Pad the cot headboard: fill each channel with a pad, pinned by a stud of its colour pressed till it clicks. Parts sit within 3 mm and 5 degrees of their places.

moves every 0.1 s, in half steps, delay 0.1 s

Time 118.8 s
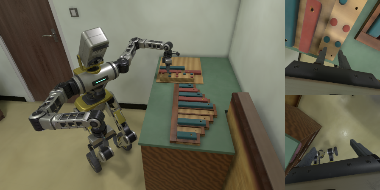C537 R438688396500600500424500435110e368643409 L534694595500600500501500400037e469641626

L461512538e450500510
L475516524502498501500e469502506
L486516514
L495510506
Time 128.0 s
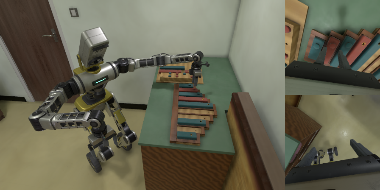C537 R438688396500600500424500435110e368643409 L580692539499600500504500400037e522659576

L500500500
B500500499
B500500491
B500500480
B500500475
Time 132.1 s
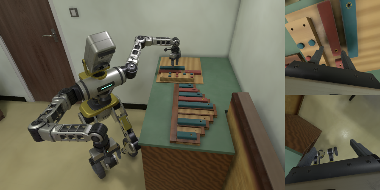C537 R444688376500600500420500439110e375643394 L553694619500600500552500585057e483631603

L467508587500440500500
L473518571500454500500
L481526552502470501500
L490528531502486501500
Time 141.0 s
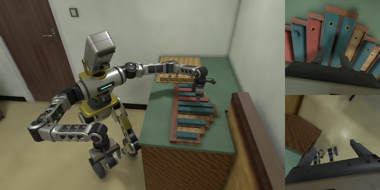C537 R444688376500600500420500439110e375643394 L574694497501600500482500402046e536660559

L475498609
L475500609
L476500607
L476500607
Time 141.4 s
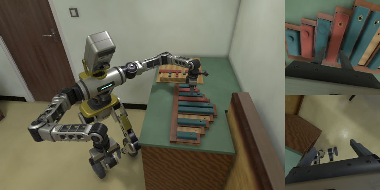C537 R444688376500600500420500439110e375643394 L568694520501600500482500402046e525649580

L476500607e424444572
L476500607e426456561
L476500607
L476500607
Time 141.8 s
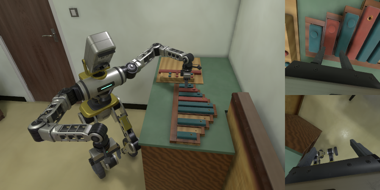C537 R444688376500600500420500439110e375642394 L563694543501600500482500402046e509639594

L476500607
L478500609
L478500609e433490528
L476498607e438500524
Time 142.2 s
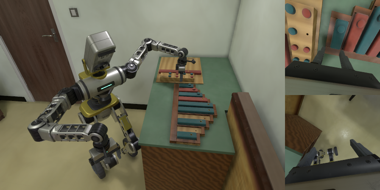C537 R444688376500600500420500439110e375642394 L558694566501600500482500402046e493634601

L474500606
L475500609
L476500607
L476500607
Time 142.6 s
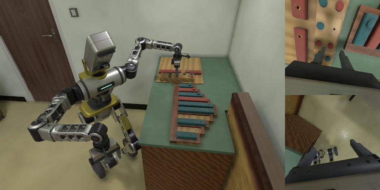C537 R444688376500600500420500439110e375642394 L553694589500600500482500402046e481634605

L477502603
L479506597e478514508
L482512581
L487522562
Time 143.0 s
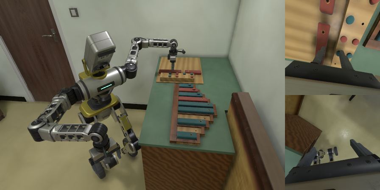C537 R444688376500600500420500439110e375642394 L549695610500600500482500402046e476636606

L491526542
L495526522
L498518509
L500510503
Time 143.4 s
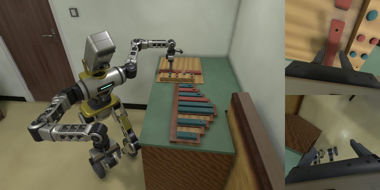C537 R444688376500600500420500439110e375642394 L547700618500600500482500402046e476638607

hold
hold
hold
hold
L500514497499500502511
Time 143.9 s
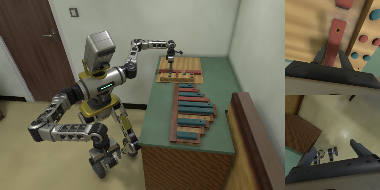C537 R444688376500600500420500439110e375642394 L547701618500600500482500402046e476638607

L499528494
L501536496
L501534498
L501526498
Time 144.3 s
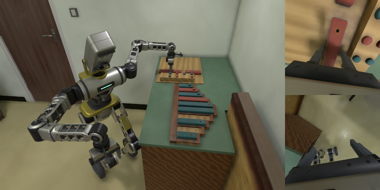C537 R444688376500600500420500439110e375642394 L547708618500600500482500402057e477641607

L500516500
L500506500
L500502500
hold
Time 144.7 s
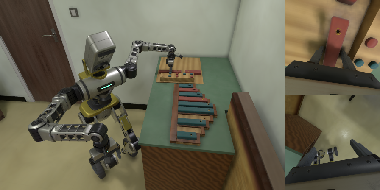C537 R444688376500600500420500439110e375642394 L547710618500600500482500402057e477641607

hold
L500500500500500500460
L500500500500500500460
L500500500500500500460
L500500500500500500490
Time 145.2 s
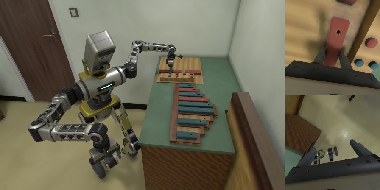C537 R444688376500600500420500439110e375642394 L547710618500600500482500402043e477641607

L500494500500500500490
L500482500500500500490
L500468500e496494499
L500454500e496492499
L501444486
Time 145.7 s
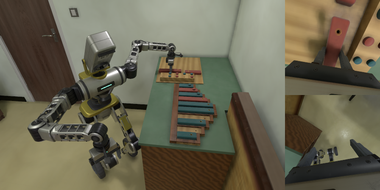C537 R444688376500600500420500439110e375643394 L547705618500600500482500402043e476640607

L505438463
L508448434
L513470409
L514490395
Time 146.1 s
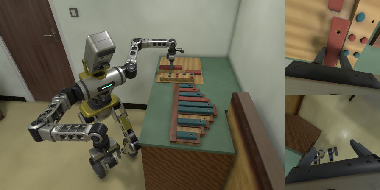C537 R444688376500600500420500439110e375643394 L548694608500600500482500402043e477634606

L515498391e526494493
L515500391e535498492
L515500391e542500490
L515500391e550500487
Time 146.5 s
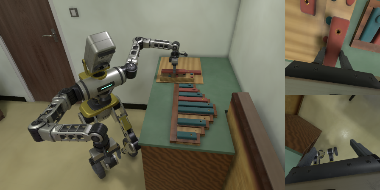C537 R444688376500600500420500439110e375642394 L551693584500600500482500402043e484633604

L515500391e555502483
L517500392e561506480
L517500392
L515500391
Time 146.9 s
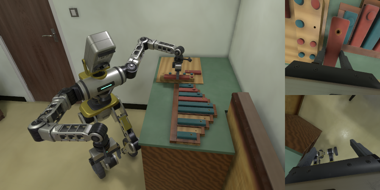C537 R444688376500600500420500439110e375643394 L555693561500600500482500402043e496634600

L515500391
L515500391
L515500391
L515500391500498500500
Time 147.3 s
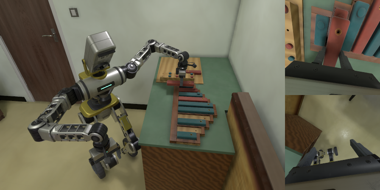C537 R444688376500600500420500439110e375643394 L558693538500600500482500402043e513639591

L515500391
L515500391
L517500392
L515500391e561570398
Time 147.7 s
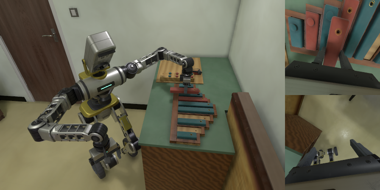C537 R444688376500600500420500439110e375642394 L561693514499600500483500402043e529654574

L515500391e550554393
L515498391e538534394
L514500389e530514395
L514506395e521496406
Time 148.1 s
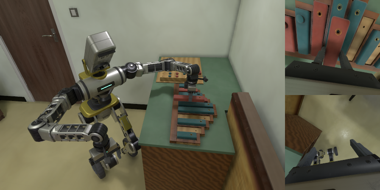C537 R444688376500600500420500439110e375643394 L564693491499600500483500402043e538662551

L514514405e514488418
L511524424e507492435
L509536445e501506454
L506540468
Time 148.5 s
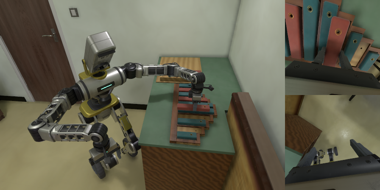C537 R444688376500600500420500439110e375642394 L567697473499600500483500402043e540661536

L501534486
L501520496
L500510500
hold
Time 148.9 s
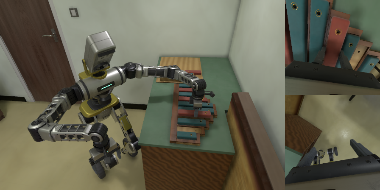C537 R444688376500600500420500439110e375642394 L567703470500600500483500402043e540663534

L500500500
hold
hold
L502508501498500496500
L502516501498500493500
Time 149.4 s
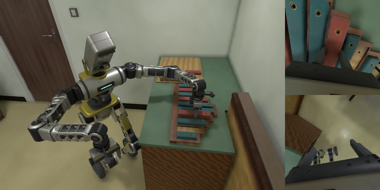C537 R444688376500600500420500439110e375642394 L567704470501600499483500402043e540663535

L500518503499500494500
L499514502
L497510500
L496506499
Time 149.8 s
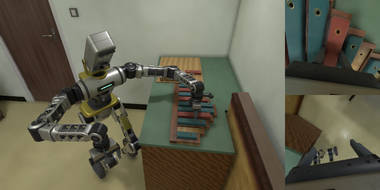C537 R444688376500600500420500439110e375642394 L567707470503600499483500402043e539664536

L497510500502500504500
L500514500502498507500
L500512500
L500506500500500500500
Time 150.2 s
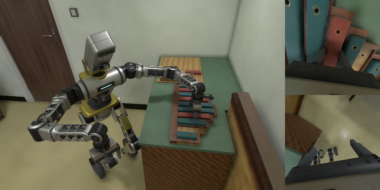C537 R444688376500600500420500439110e375642394 L567708470500600500483500402043e539665536

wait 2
L500506500500500500510
L500506500500500500504
hold
L500498500
L500486500
L498472499
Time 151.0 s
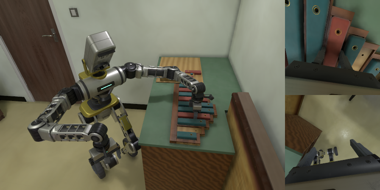C537 R444688376500600500420500439110e375642394 L567708470500600500483500402047e539665536

L500462503
L503448521500492500500
L509442546502480501500
L514454574500460503500
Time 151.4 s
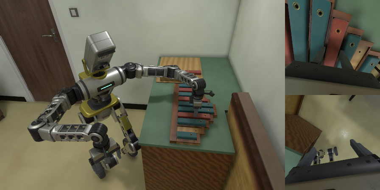C537 R444688376500600500420500439110e375642394 L568699473500600500487500401047e540661538

L517476592500442503500
L517492602500434503500
L517498602499432504500
L518500601499432504500
